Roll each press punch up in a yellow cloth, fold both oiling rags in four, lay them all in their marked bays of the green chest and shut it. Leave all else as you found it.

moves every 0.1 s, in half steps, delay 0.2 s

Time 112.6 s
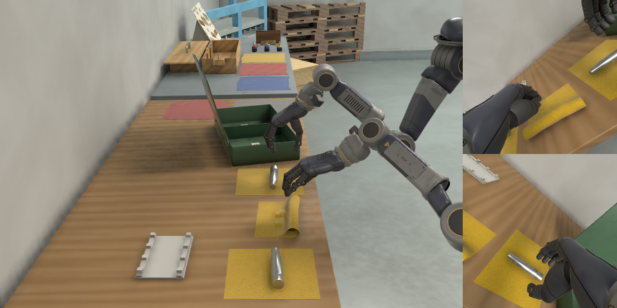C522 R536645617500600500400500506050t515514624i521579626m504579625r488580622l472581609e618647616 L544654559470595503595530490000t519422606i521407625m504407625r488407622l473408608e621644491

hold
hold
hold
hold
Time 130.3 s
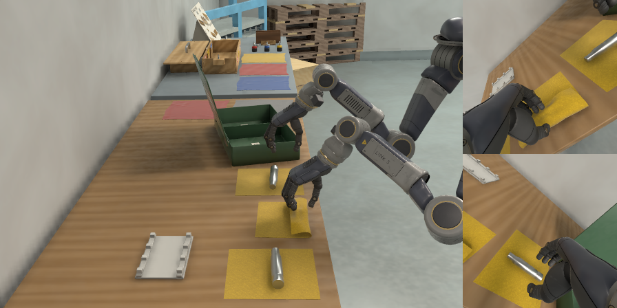C522 R536645617500600500400500506050t515514624i521579626m504579625r488580622l472581609e618647616 L542661559498600500600502490029t515475624i521431625m504431625r487431622l472429609e612642497

L502512501e505500496
L502512501e506502499
L504514501500500500500
L504518501m499499501
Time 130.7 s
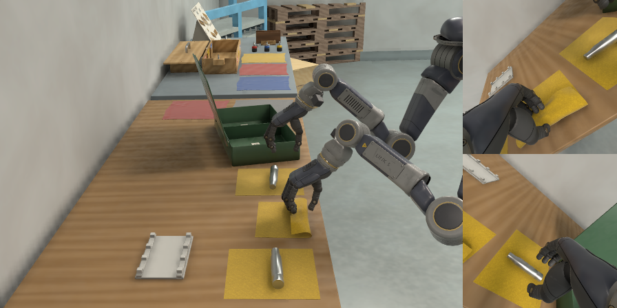C522 R536645617500600500400500506050t515514624i521579626m504579625r488580622l472581609e618647616 L542663559497600500600503490028t515475624i521431625m504432624r487431622l472429609e613642497

L504522501m499498502
L504526501i501500501
L504530501m499497503
L507532500m499496504
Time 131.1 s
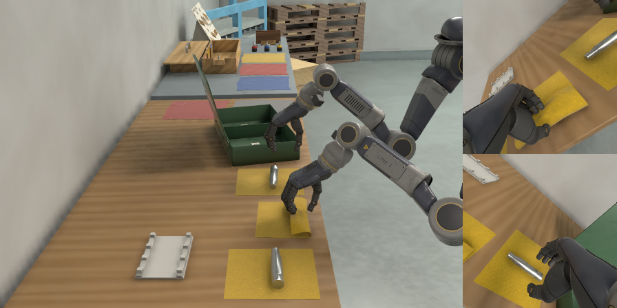C522 R536645617500600500400500506050t515514624i521579626m504579625r488580622l472581609e618647616 L541664559495600501599505490028t515475624i520431625m504433623r487431622l472429609e614643497

L508534498m499494505
L508536498
Lm500493506
L510538499i500502500m500492506
